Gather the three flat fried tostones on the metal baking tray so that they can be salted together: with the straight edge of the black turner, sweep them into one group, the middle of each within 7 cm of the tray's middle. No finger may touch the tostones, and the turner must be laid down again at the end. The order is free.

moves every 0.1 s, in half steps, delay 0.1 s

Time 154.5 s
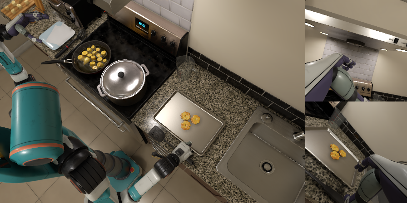C566 R519769295524597505564480574075t515503622i524592622m506593623r492532578l482532571e433760230 L365653412590543489470539413093t515510622i521397619m504395623r487394619l472398598e305723382

hold
hold
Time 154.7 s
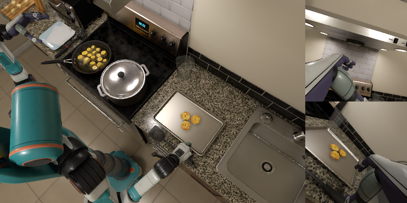C566 R518768294524597505564480574075t515503622i524592622m506593623r492532578l482532571e433760230 L364653411590543489470539413093t515510622i521397619m504395623r487394619l472398598e305723382

R500500503
hold
hold
hold
hold
L501500499
hold
hold
R500500500
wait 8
L497498497
done
